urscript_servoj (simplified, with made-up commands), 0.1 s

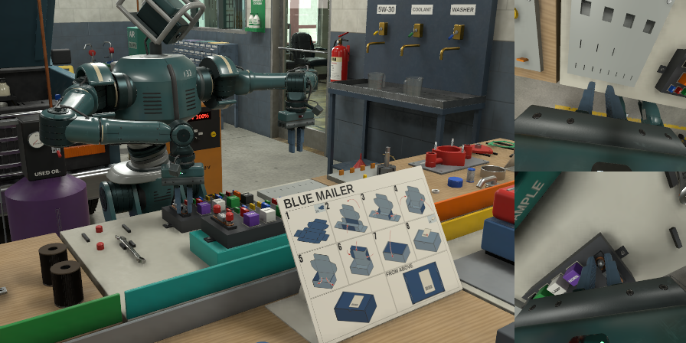R joints 83 35 -94 109 -99 85 -80, 412 -110 907, 1 0 -100, -44 -90 0, 18. L joints 79 78 -73 127 92 -96 47, 346 321 997, 0 0 -100, -2 -100 0, 20. Torso joints 406. Base. Camera 1672 -718 1431, -79 53 -29, 56 83 0
right: servoj([1.4478, 0.6144, -1.6398, 1.9065, -1.7204, 1.4749, -1.3876])
right: rq_move(214)
left: servoj([1.3783, 1.3672, -1.2715, 2.2087, 1.6030, -1.6803, 0.8202])
left: rq_move(208)
set_torso([0.406])
set_base([0.000, 0.000, 0.0000])

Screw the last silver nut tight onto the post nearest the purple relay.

right: servoj([1.4540, 0.6102, -1.6469, 1.9029, -1.7169, 1.4681, -1.6090])
